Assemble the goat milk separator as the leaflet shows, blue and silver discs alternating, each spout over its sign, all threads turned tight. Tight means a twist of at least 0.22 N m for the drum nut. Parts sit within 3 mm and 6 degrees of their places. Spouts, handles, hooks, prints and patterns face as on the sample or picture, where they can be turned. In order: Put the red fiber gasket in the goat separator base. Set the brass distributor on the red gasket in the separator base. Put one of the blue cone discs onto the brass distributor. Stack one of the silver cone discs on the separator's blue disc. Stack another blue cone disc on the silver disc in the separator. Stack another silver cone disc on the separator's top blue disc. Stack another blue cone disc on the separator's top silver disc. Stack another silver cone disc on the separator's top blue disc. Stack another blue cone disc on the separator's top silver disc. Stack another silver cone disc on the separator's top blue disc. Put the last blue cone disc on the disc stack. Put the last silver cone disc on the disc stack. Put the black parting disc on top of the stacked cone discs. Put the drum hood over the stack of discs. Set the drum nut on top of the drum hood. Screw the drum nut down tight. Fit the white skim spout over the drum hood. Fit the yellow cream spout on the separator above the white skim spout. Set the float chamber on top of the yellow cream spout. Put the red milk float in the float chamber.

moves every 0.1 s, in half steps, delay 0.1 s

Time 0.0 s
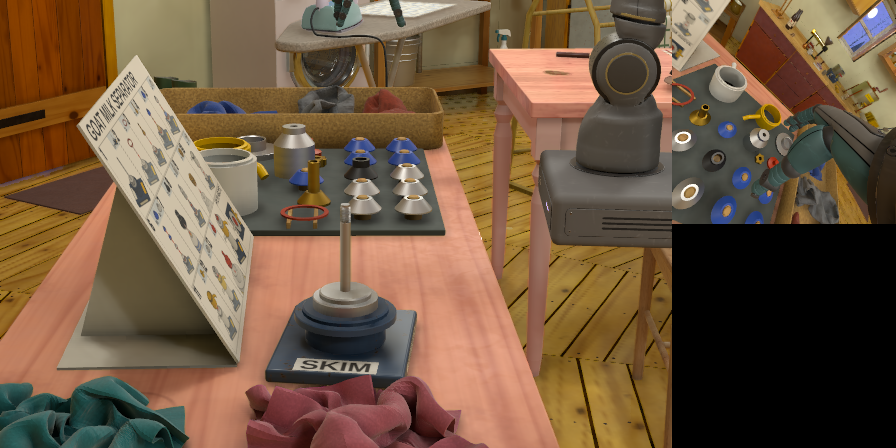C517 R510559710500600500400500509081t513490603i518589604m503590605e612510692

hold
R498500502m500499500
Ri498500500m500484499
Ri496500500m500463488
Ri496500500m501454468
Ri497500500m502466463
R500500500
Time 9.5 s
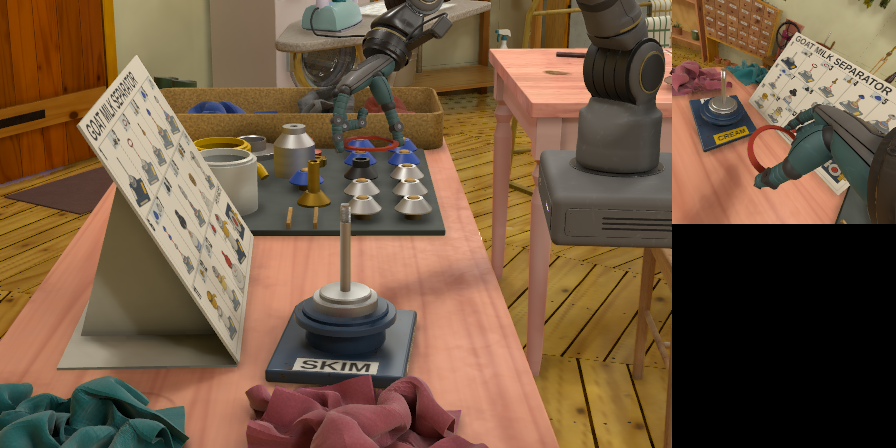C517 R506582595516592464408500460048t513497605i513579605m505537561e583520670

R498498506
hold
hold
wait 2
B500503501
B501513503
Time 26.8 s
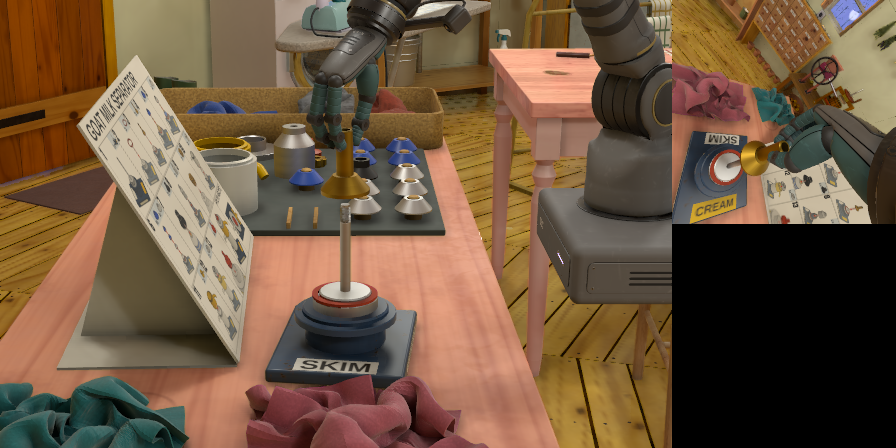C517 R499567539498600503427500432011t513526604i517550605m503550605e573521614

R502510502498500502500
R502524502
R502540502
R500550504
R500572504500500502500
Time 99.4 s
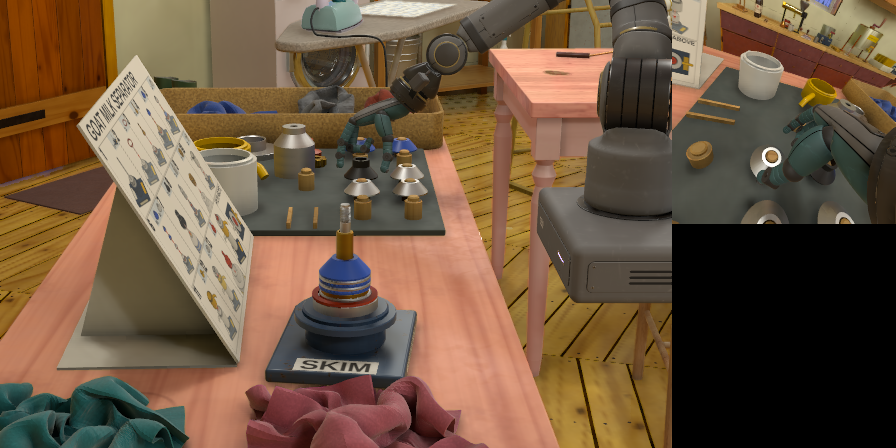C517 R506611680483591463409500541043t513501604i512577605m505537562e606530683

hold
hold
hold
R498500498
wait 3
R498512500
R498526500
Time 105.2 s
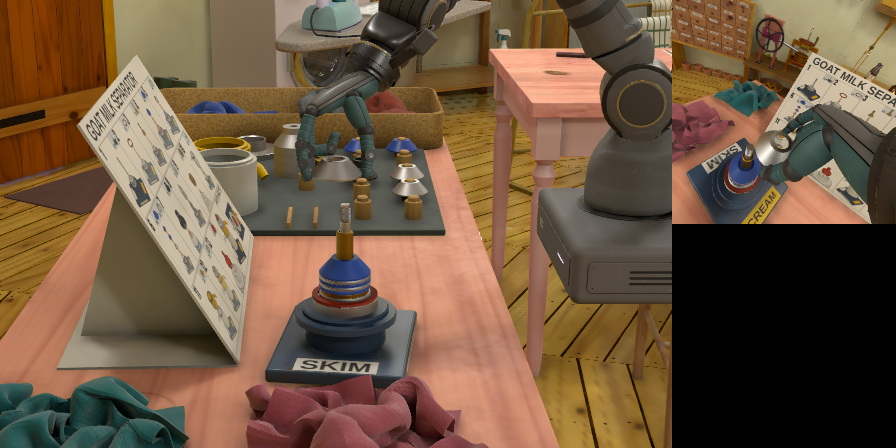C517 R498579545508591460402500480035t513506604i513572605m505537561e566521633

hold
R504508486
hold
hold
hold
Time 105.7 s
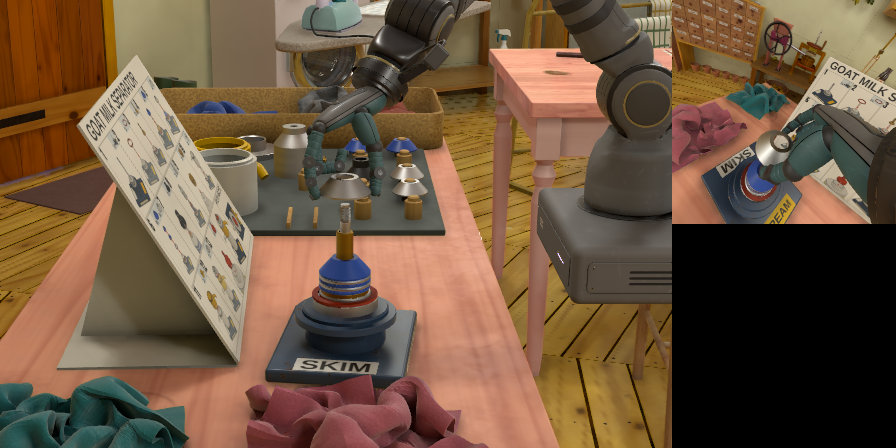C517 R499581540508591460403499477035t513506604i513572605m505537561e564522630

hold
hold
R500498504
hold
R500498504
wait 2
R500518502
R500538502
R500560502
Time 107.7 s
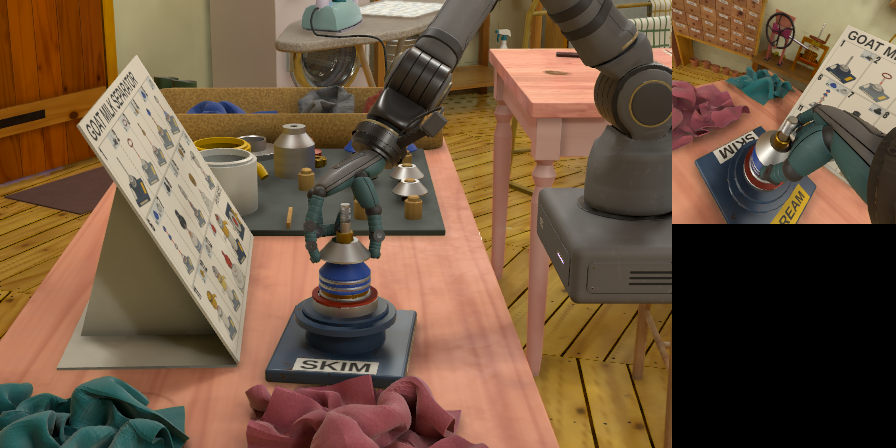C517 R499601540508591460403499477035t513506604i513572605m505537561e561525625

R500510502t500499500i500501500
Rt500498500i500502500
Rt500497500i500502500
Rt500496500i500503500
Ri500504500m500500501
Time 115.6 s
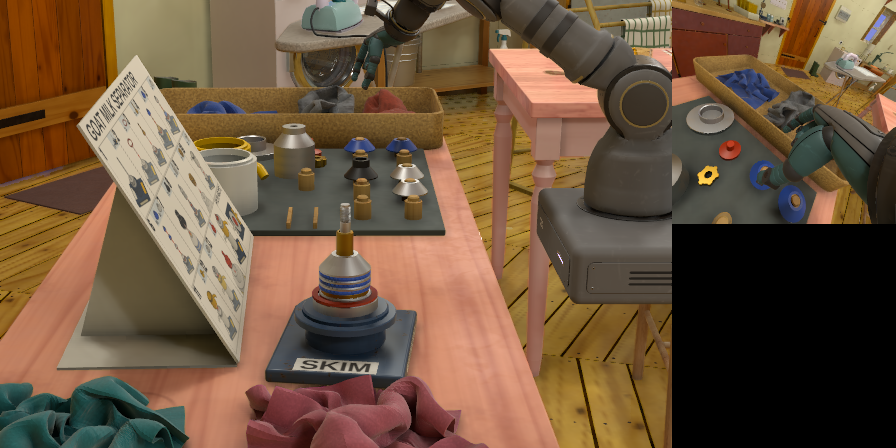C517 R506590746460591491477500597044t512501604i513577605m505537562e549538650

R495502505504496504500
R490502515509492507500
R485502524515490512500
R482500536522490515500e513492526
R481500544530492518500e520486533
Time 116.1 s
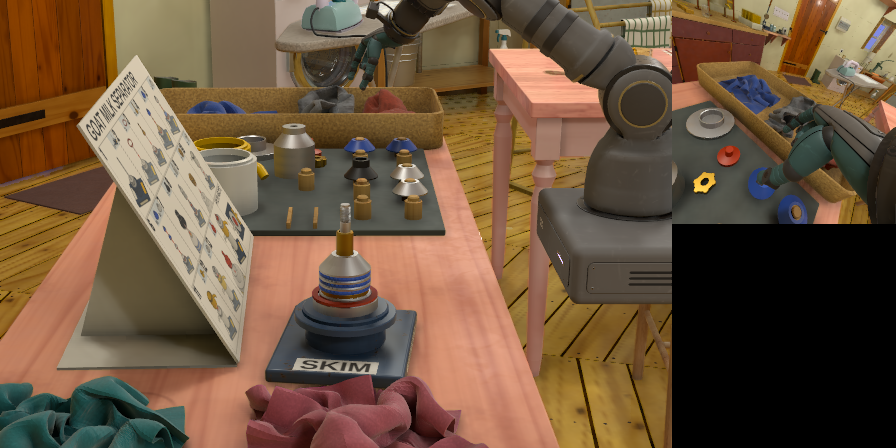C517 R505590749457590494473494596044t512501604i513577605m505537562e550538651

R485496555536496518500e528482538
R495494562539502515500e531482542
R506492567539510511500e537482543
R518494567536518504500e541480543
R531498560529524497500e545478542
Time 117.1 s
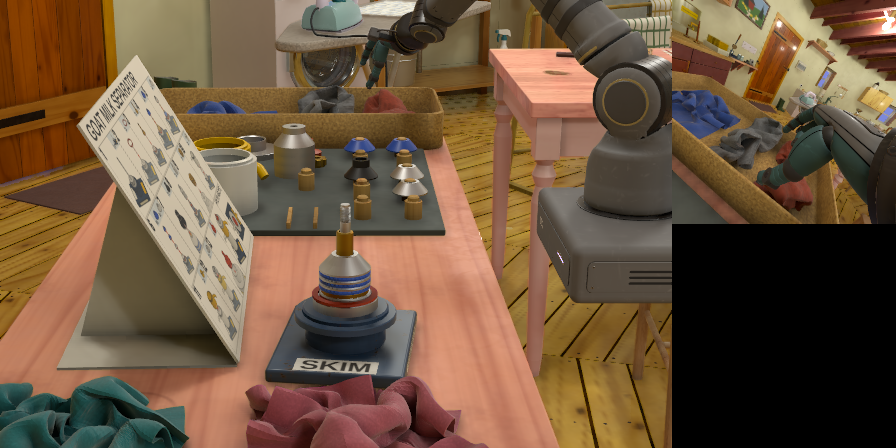C517 R511591769460586531488462592044t512501604i513577605m505537562e564530666

R506516446462498483500e550476516
R491508437459490493500e547478512
R480500431460484501500e539482509
R474492434463482508500e534486506
R471486442469482510500e528490505
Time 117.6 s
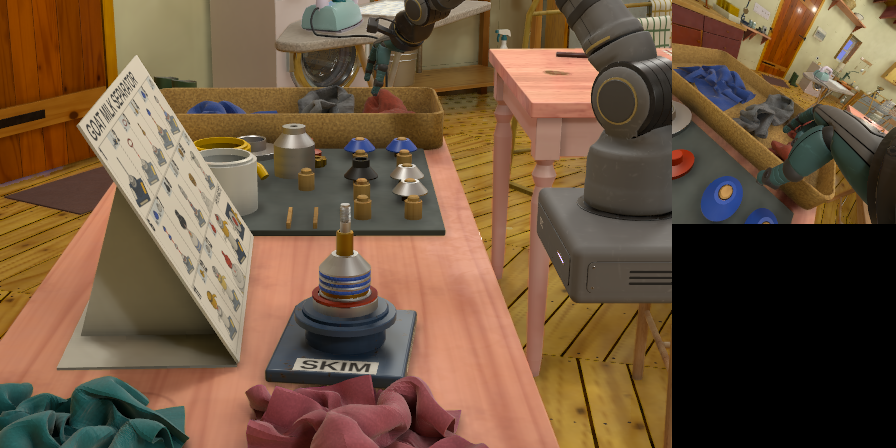C517 R511594758466594507483487598044t512501604i513577605m505537562e574526669

R473484453475484511500e522492505
R480486465483488508500
R486490478489492505500
hold
hold
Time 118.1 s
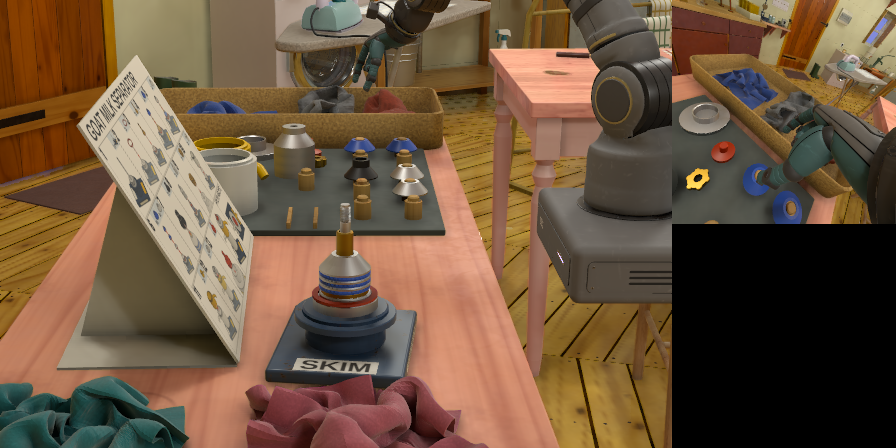C517 R507591749461592490475499597044t512501604i513577605m505537562e578524669

hold
hold
R500520500
R500544500
R500576502
R500598502500502502500
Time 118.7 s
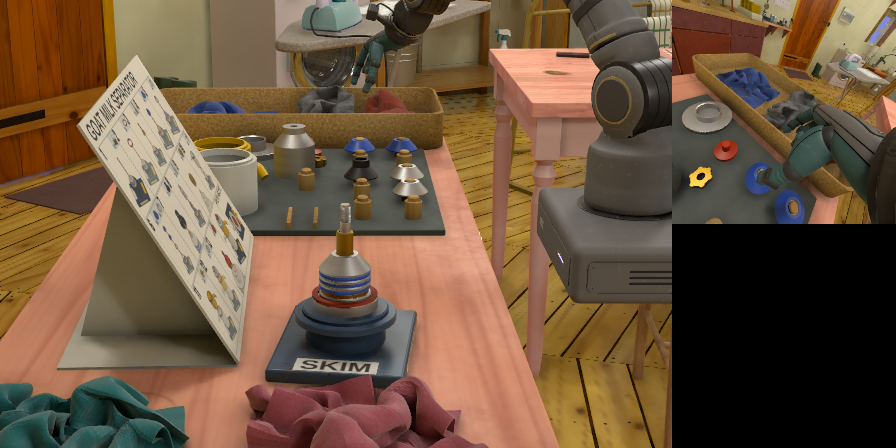C517 R507595749461592490474500597044t512501604i513577605m505537562e577525671

R500596500
R498582498
R500552500500500500500
hold
hold
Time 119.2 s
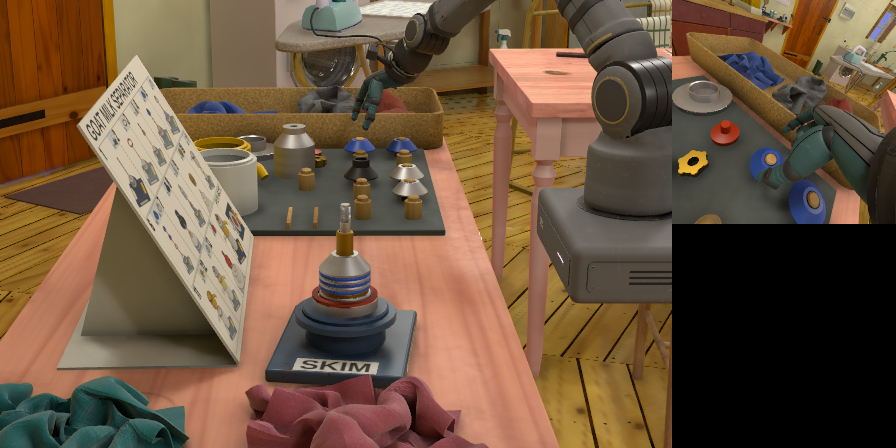C517 R507610749460591490475500597044t512501604i513577605m505537562e576530676

hold
hold
R498512498
R498526498
R498540498
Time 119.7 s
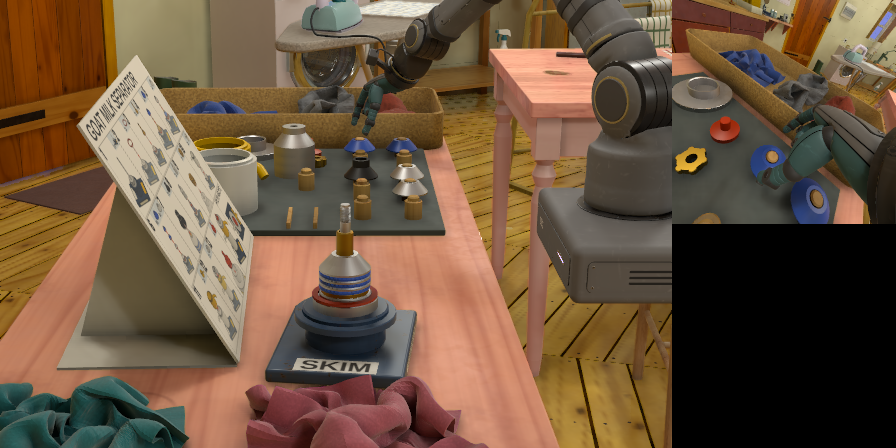C517 R507613749460591490475500597044t512501604i513577605m505537562e575531676

R498546500
R500546500
R500540500
R500528498
hold
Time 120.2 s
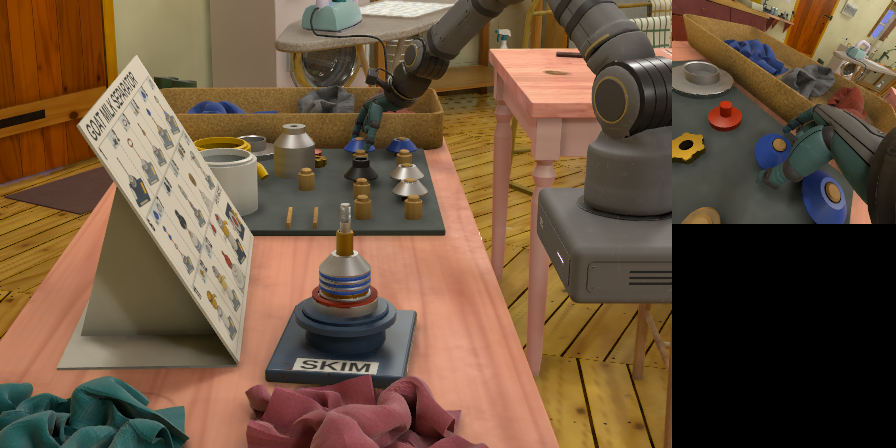C517 R507620749460591490475500597044t512501604i513577605m505537562e575534679

hold
Rt500503500i500498500
Rt500505500i500495500
hold
Rt500505500i500496500
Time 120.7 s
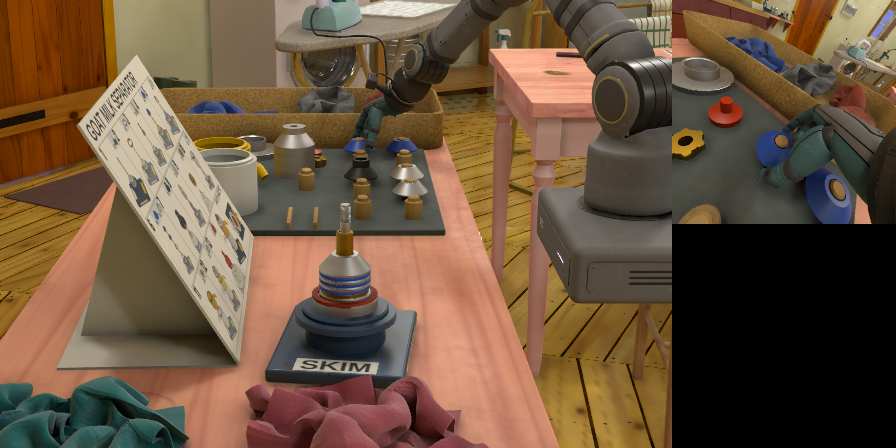C517 R506622749460591490475500597038t512505604i513573605m505537562e575535680

Rt500501500i500499500
Rt500501500i500498500
hold
Rm500500499
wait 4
R500490500
R500476500
R495450491500498498500
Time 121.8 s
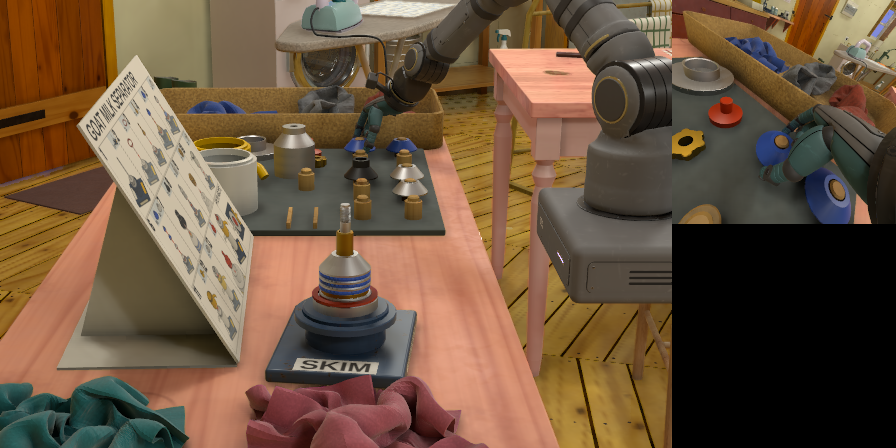C517 R507621749460591490475500597036t512506604i513572605m505537561e575534679

R489422475500492498500
R481412443500484500500
R470420412500476500500
R459438384500470500500
R453456368500466500500
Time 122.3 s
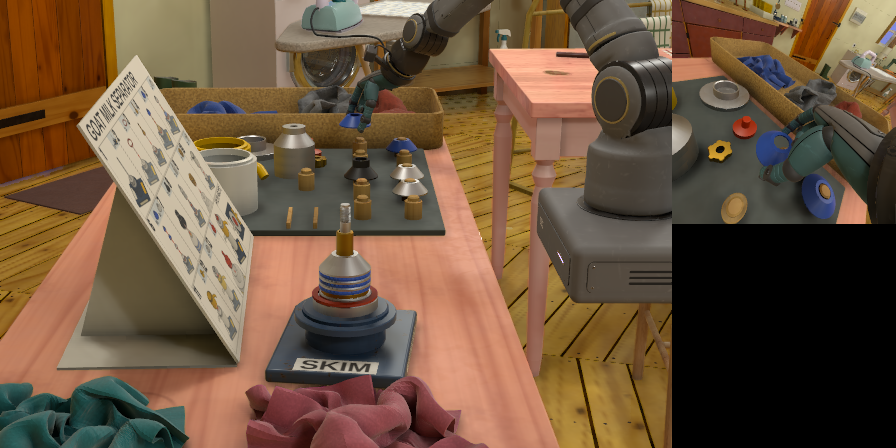C517 R503606738462591486465500594036t512506604i513572605m505537561e578525671

R452468359500462500500
R452476357500462500500
R455478356498460500500
R457480354498460500500
R459478354500460500500
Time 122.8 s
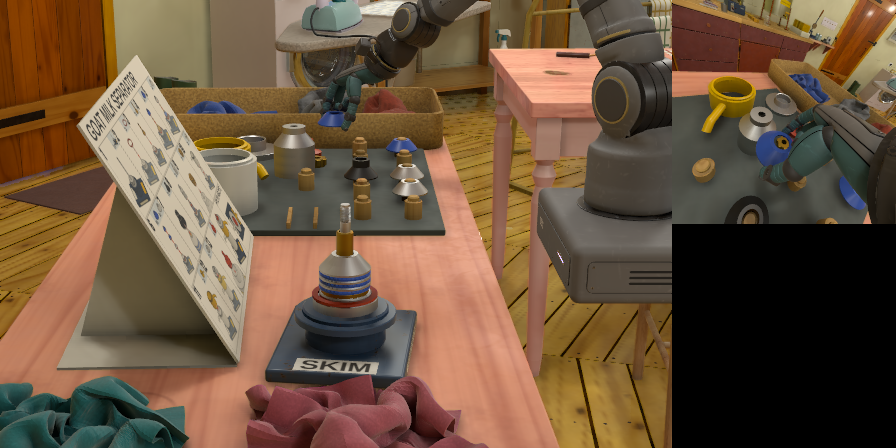C517 R494601709467591477442500582036t512506604i513572605m505537561e582519663

R463480353500460500500
R465480353500460500500
R469480351498460500500
R473478352498460500500
R475478350498460500500
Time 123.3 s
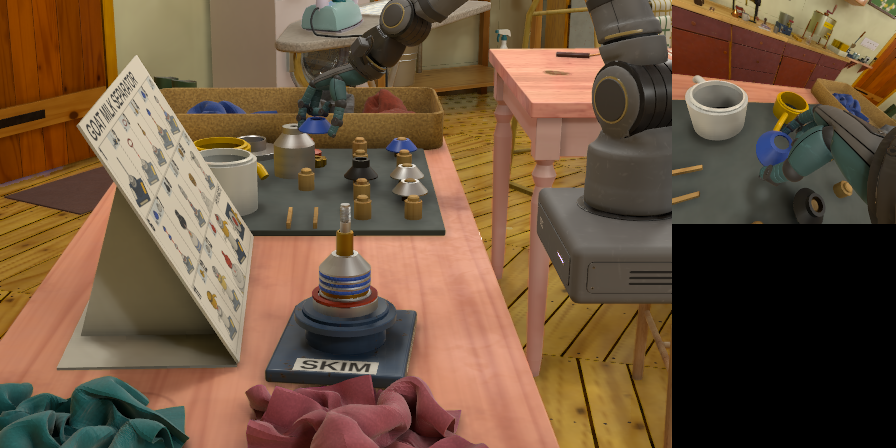C517 R488597683473591470424500565036t512506604i513572605m505537561e584516657

R479478351500460500500
R482480349500460500500
R486480349500460500500
R488480350498460500500
R492480348498460500500
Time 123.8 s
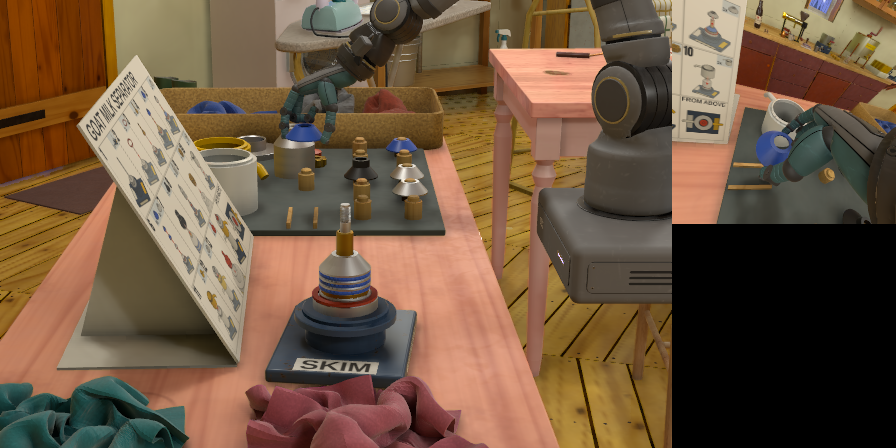C517 R484593650483591463409500540036t512506604i513572605m505537561e585514650

R496480348498460500500
R498478349500460500500
R502478349500460500500
R506478348500460500500
R508480350498460500500
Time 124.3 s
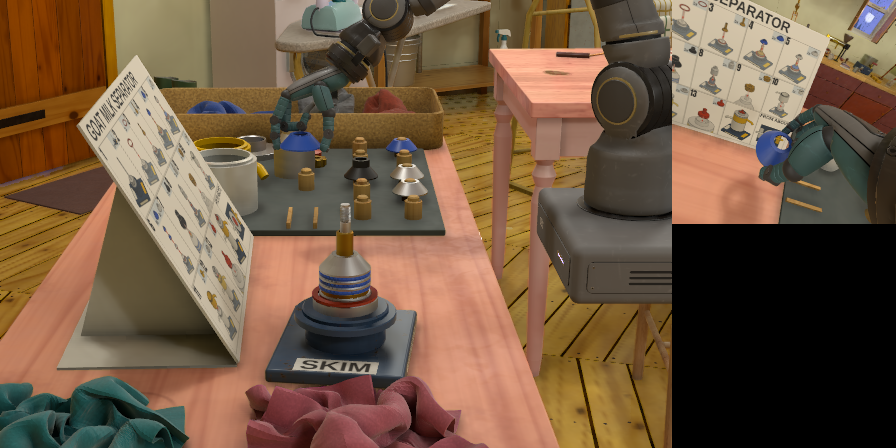C517 R484589620494592460401500514036t512506604i513572605m505537561e583513645

R512480348498460500500
R514480349498460500500
R516478349500460500500
R520480349500462500500
R522480352500462500500
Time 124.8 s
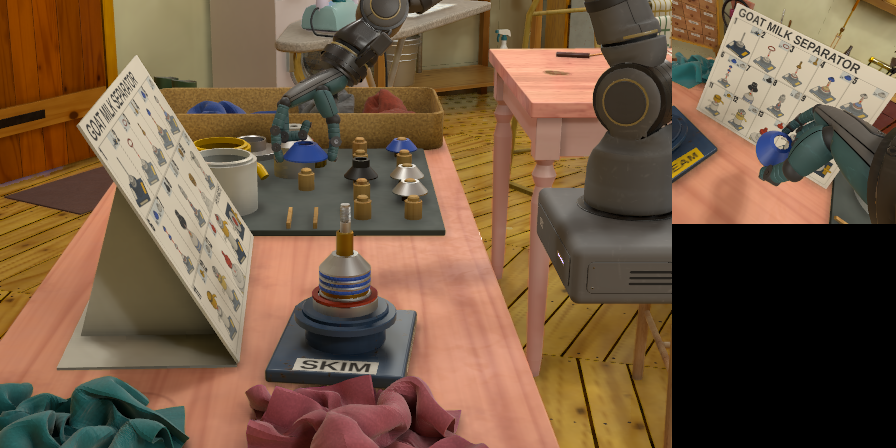C517 R487585590505591460401500487036t512506604i513572605m505537561e578514642

R526480350498462500500
R530480350498462500500
R531480353498462500500
R533480353500462500500e448528466
R535482353500462500500
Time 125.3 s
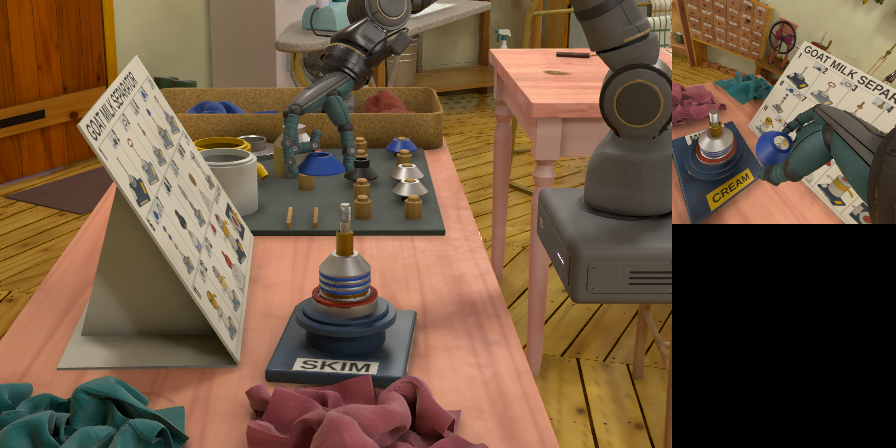C517 R493582564515591462406500465036t512506604i513572605m505537561e572517637

R534490367500466500500
R527500392498472500500
R519506426498480500500
R511506459
hold
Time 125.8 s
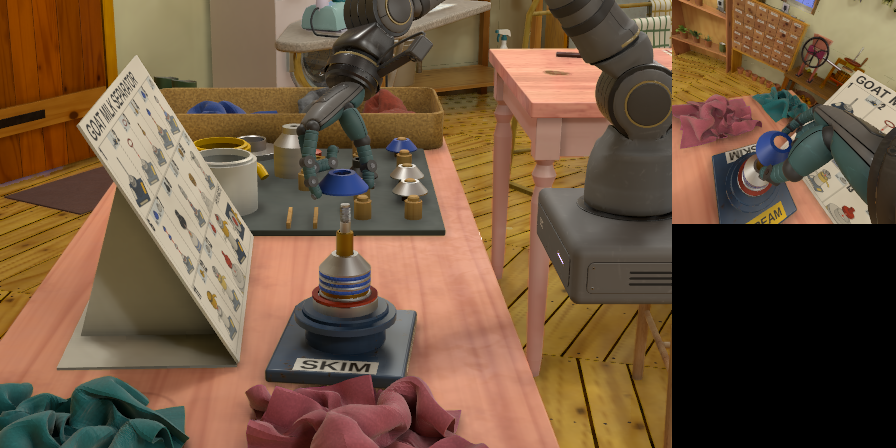C517 R499581541522591466416501446036t512506604i513572605m505537561e562524629

hold
hold
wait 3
R498496504
hold
hold
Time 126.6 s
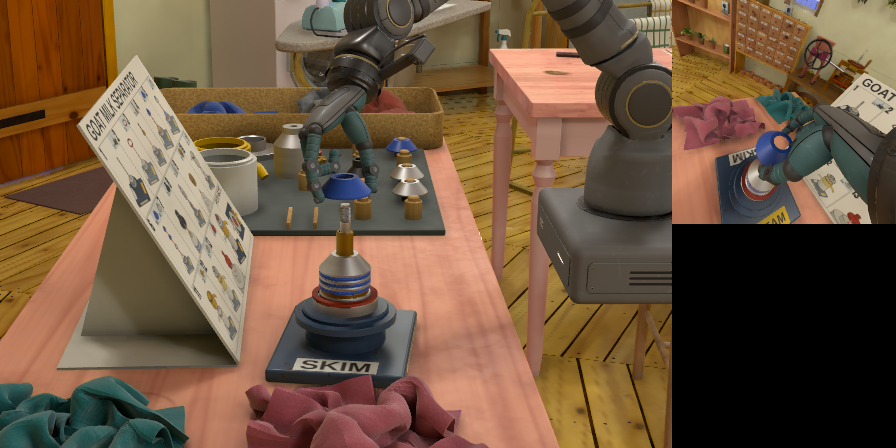C517 R499581540523591466416500446036t512506604i513572605m505537561e562524629

hold
R502522502502500502500
R502548502504500504500
R502570500
R500578502
R500566502
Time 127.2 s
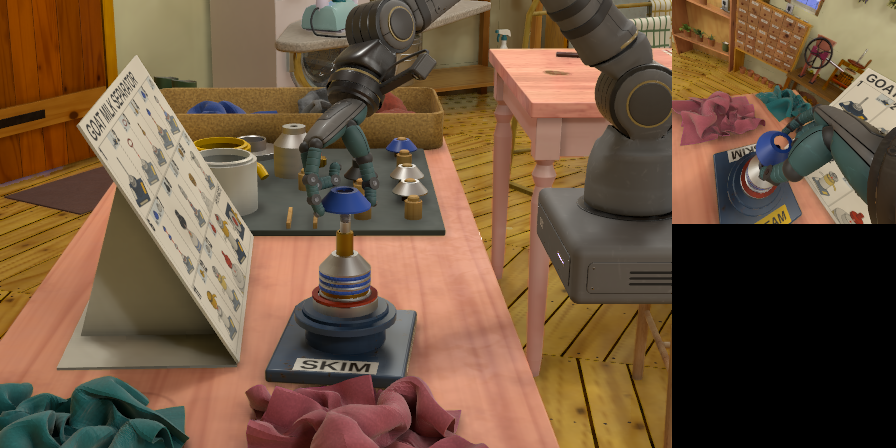C517 R499588540521592467416500445036t512506604i513572605m505537561e560525628

R500548502
R502536502
R502534502
R500534502
R500534502
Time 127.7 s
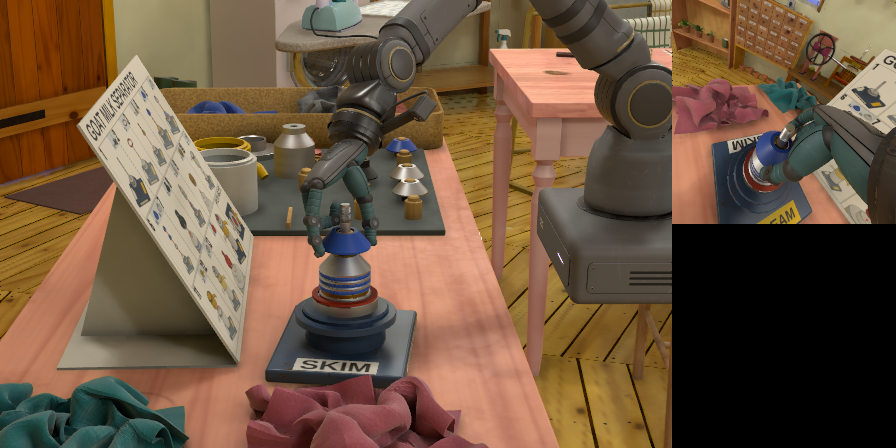C517 R499597540521592467416500445036t512506604i513572605m505537561e558527627

R500524502i500499500
R500514502t500499500i500501500
Rt500498500i500502500
Rt500497500i500503500
Rt500496500i500504500
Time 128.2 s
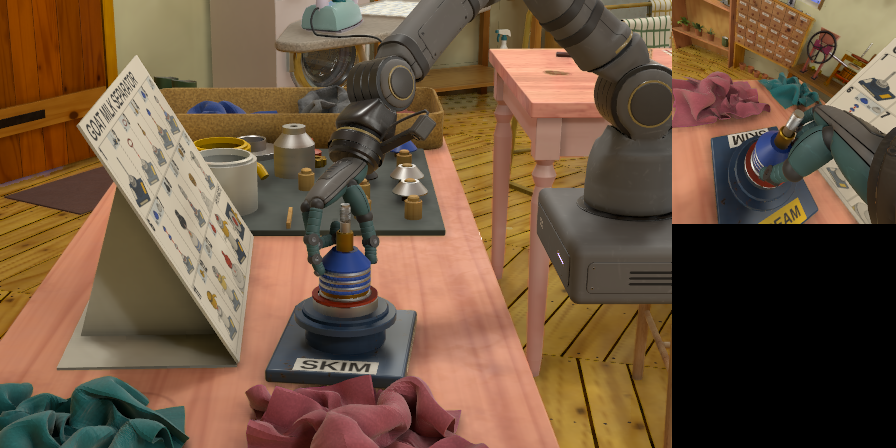C517 R499602540521592467416500445039t512504604i513574605m505537561e557528627

Ri500504500m500500501
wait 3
R500474504
R499452512
R495438546
R490442583
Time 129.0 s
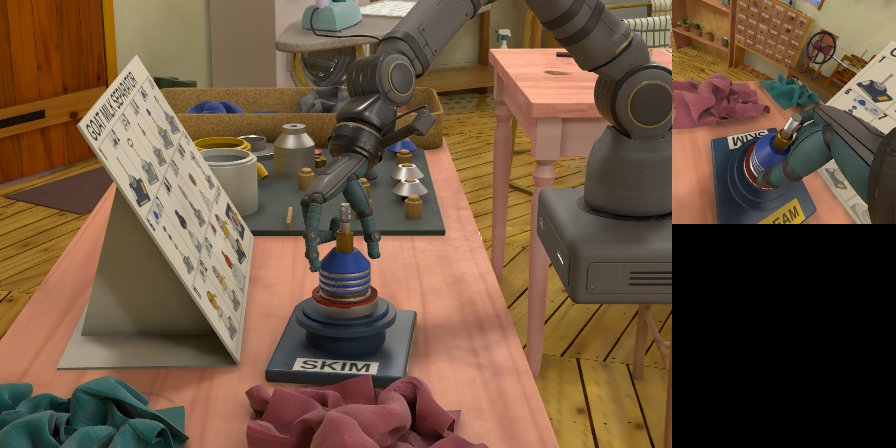C517 R499599540521592467416500445043t512501604i513577605m505537562e558527627

R486462619
R486484639
R487502647
R488510650500502500500
R492516650
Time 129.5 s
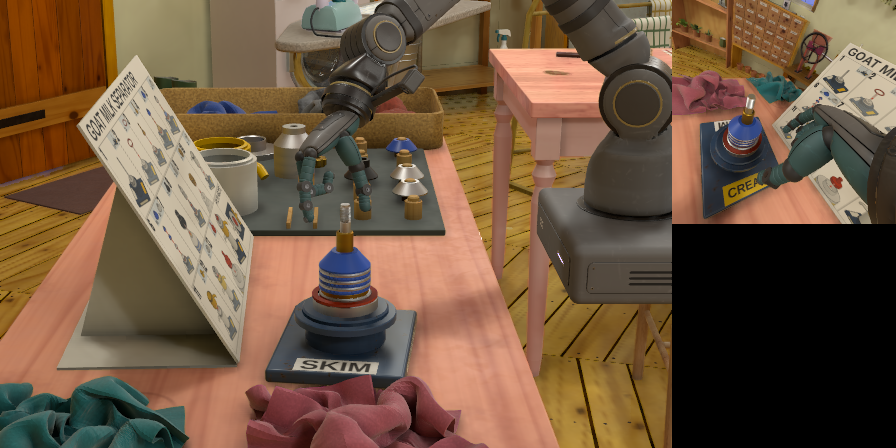C517 R496592561520592467416499446043t512501604i513578605m505537562e563523642

R496518653
R502520653500502498500e533512597
R506520652e539516595
R512520652e544518590
R516520651e551518581
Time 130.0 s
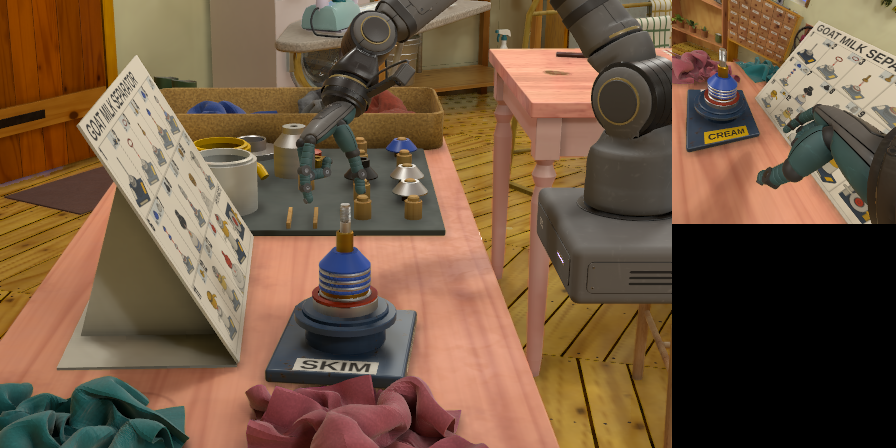C517 R496596591520592467415499447043t512501604i513578605m505537562e569524660

R523520650498502500500
R527520648
R533520647
R537520645500502498500
R541520644
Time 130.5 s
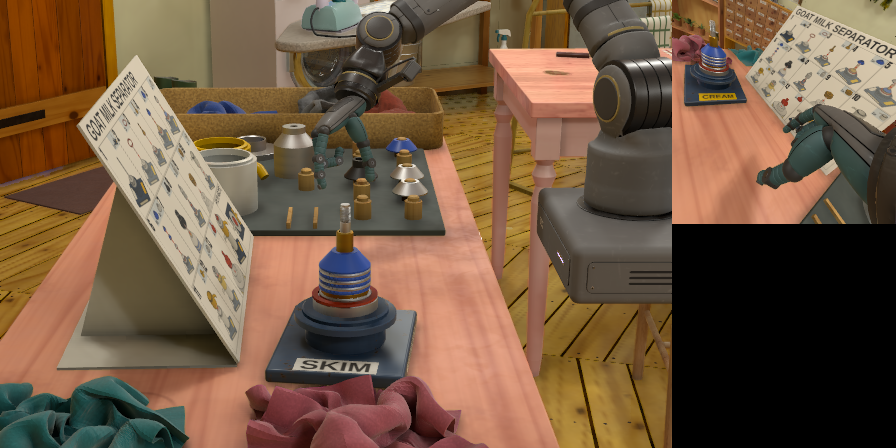C517 R501600623520592465415499448043t512501604i513578605m505537562e583529678

R546520642
R550520641
R556520640
R560520638500502498500
R562520636
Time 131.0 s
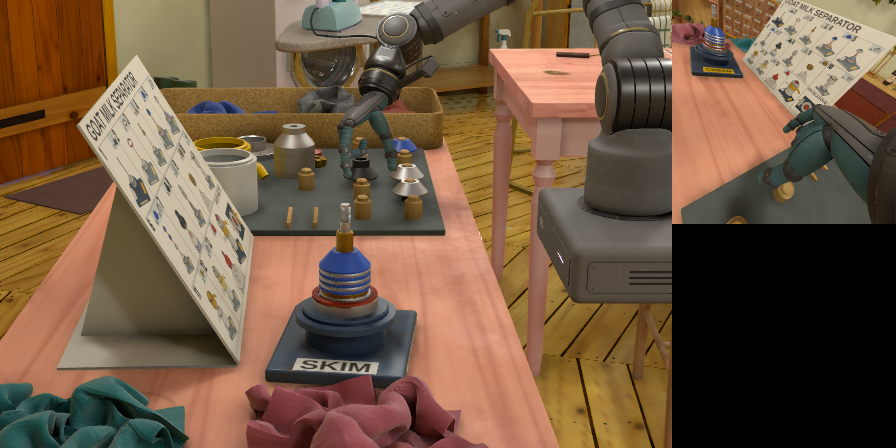C517 R509604648520592465414499448043t512501604i513578605m505537562e593532684

R565522635
R563524628
R554528607
R541528579
R525522547
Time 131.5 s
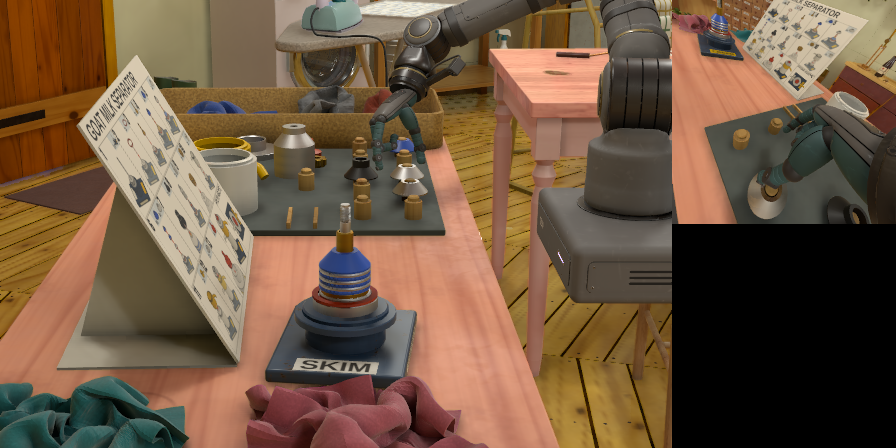C517 R522608674520592465414499449043t512501604i513578605m505537562e604537689

hold
hold
hold
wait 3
R498500498
hold
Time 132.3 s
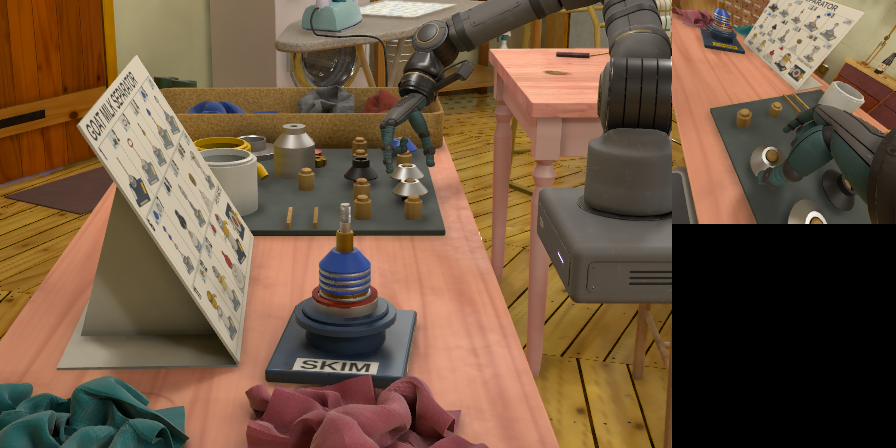C517 R525611680520592465414500449043t512501604i513578605m505537562e605539690

R498500498
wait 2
R498512498498502500500
R498526498
R498540500
R498546500
R498544500
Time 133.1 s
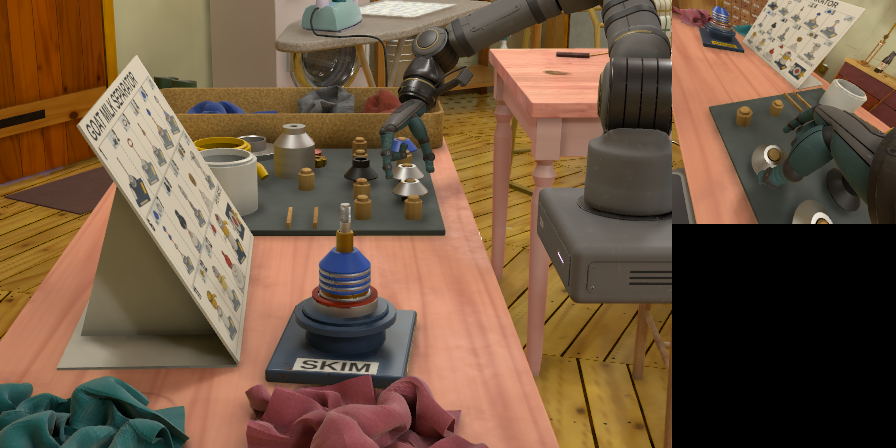C517 R525614679520591464413500450043t512501604i513578605m505537562e605541691

R498540500
R498528500
hold
hold
Rt500503500i500498500
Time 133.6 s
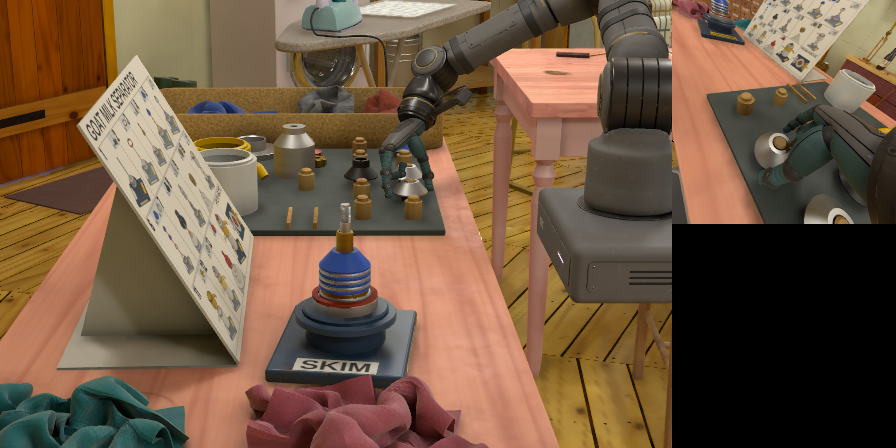C517 R525621679520591464413499450043t512501604i513578605m505537562e603544693

Rt500505500i500495500
Rt500505500
Rt500502500i500499500
Ri500499500
Rt500501500m500500499
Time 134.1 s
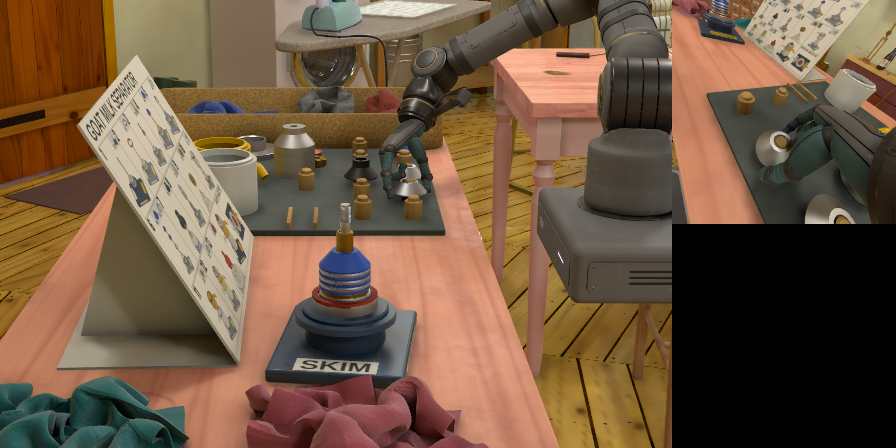C517 R525622679520591464413499450037t512505604i513573605m505537562e603544693

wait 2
Ri500499500
hold
R500496500t501501500
R500484500
R498468496
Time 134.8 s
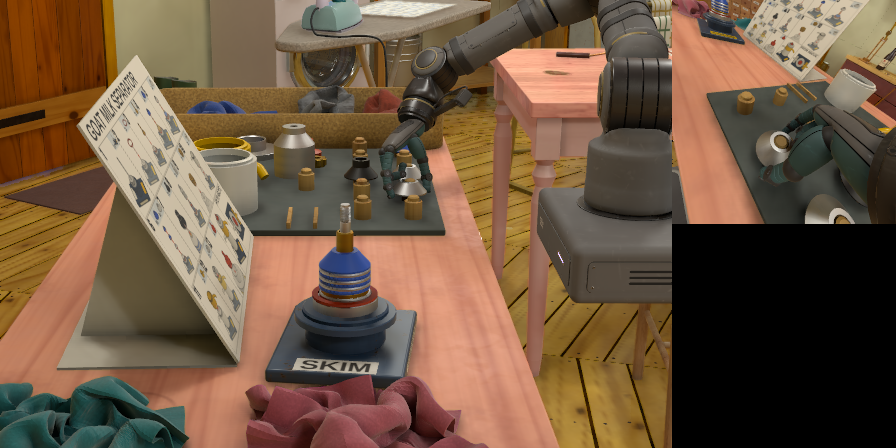C517 R525621679520591464413499450037t513506604i513573605m505537561e603544693

R488446478
R475430453t500501500e497466477
R459430423500498498500i500498500e485462476
R447438399
R441450382t499502500
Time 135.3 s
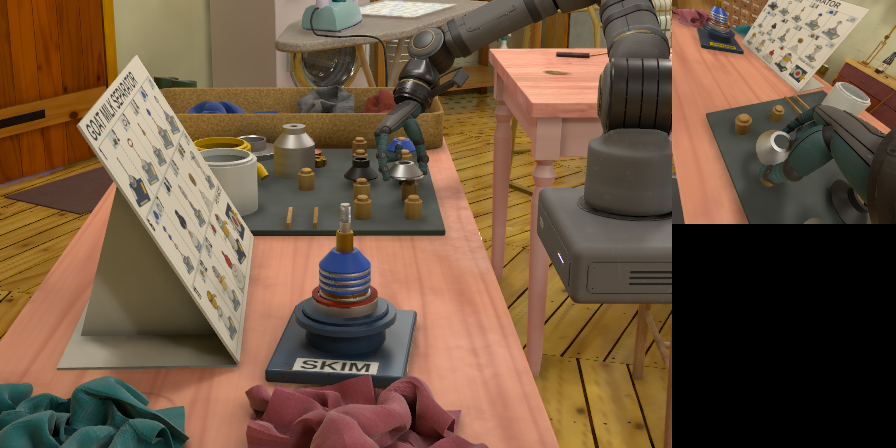C517 R521610672520591465414500450036t513506604i513573605m505537561e602537689

R438458374500498500500
R439462370
R441464368
R445464367
R449464365
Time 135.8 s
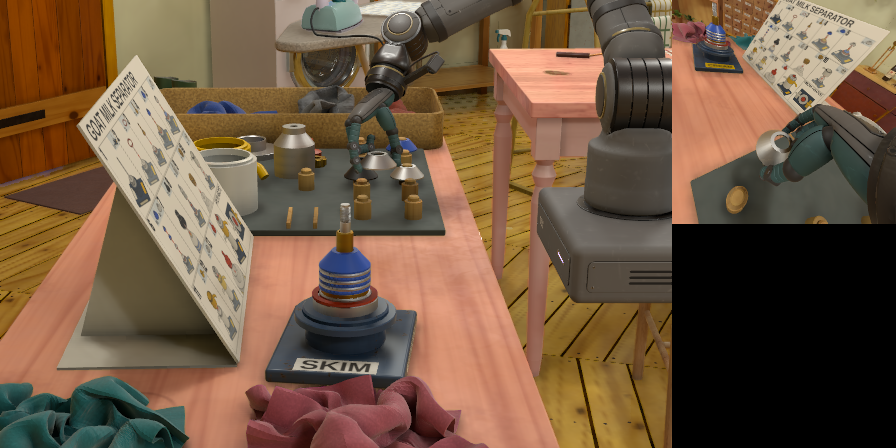C517 R509602647522591465414501449036t512506604i513572605m505537561e591531683

R456462364498498502500
R460462362t501501500
R464462363
R466462361500498500500
R470462360
